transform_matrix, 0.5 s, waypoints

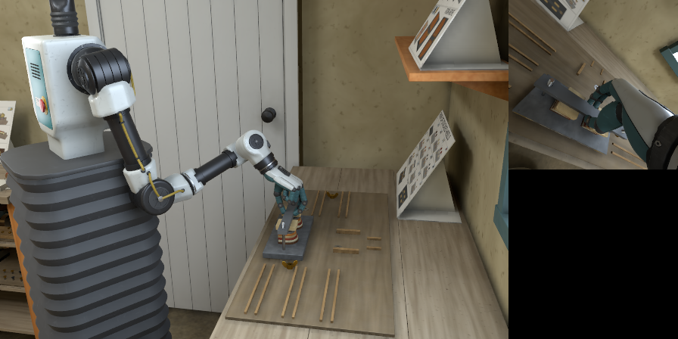R 448 -335 900, -4 -3 -100, 65 -76 0, 20, tips 15 29 124, 23 64 125, 6 64 125, -11 43 56, -22 42 51. Base. Camera -416 -1361 1486, 55 77 -32, 80 -60 -4
matrix: 0.762 0.646 -0.039 0.448 0.645 -0.763 -0.035 -0.335 -0.052 0.002 -0.999 0.900; gripper: 0.020; thumb: 0.015 0.029 0.124; index: 0.023 0.064 0.125; middle: 0.006 0.064 0.125; ring: -0.011 0.043 0.056; little: -0.022 0.042 0.051
base: 0.000 0.000 0.000

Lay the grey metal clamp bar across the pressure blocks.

matrix: 0.762 0.646 -0.039 0.449 0.645 -0.763 -0.036 -0.335 -0.053 0.002 -0.999 0.900; gripper: 0.025; thumb: 0.015 0.025 0.124; index: 0.023 0.068 0.125; middle: 0.006 0.068 0.125; ring: -0.011 0.043 0.055; little: -0.022 0.042 0.050
